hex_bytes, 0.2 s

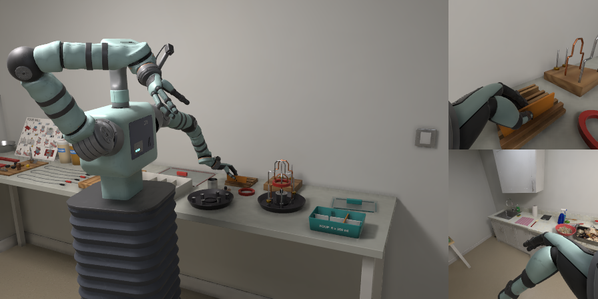R -115 144 1008, 74 67 -9, -22 12 -97, 81, tips 13 -10 103, 18 89 104, 3 90 105. L 41 708 2128, 54 76 -35, -59 5 -80, 0, tips 15 -36 103, 19 -48 103, 4 -46 101. Base. Camera 1633, -1 25 97, 100 2 0

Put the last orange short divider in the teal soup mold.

80080080080080080000080080080080080080080080080082A7FD7D1800800800FFF800800800800800800800800800800800800
